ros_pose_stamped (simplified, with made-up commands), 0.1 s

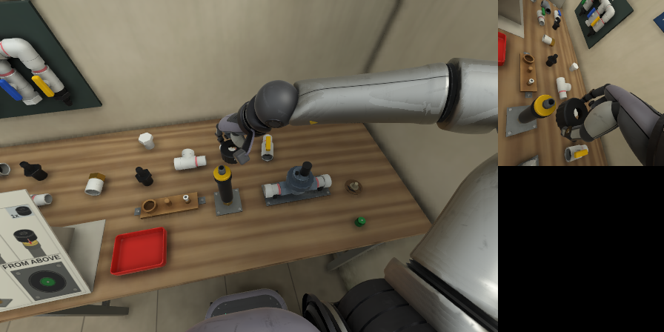R 445 -25 227, 1 0 -100, 76 65 1, 34, tips 13 8 104, 13 71 105, 6 38 53, -8 36 47. Base. Head -9 55. Camera 121 -13 624, 56 -9 -82, -16 -99 0
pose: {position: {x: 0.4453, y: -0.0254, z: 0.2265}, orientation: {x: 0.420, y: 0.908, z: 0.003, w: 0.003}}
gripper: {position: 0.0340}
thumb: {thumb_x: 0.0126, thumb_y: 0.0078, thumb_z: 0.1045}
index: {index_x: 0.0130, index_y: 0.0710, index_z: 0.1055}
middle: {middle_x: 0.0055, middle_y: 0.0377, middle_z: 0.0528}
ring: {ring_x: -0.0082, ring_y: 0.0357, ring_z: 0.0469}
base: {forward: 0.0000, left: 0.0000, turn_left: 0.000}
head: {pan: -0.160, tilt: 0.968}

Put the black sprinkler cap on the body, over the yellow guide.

pose: {position: {x: 0.4340, y: -0.0127, z: 0.2250}, orientation: {x: 0.420, y: 0.907, z: 0.003, w: 0.003}}
gripper: {position: 0.0185}
thumb: {thumb_x: 0.0135, thumb_y: 0.0281, thumb_z: 0.1016}
index: {index_x: 0.0146, index_y: 0.0501, index_z: 0.1025}
middle: {middle_x: 0.0055, middle_y: 0.0377, middle_z: 0.0527}
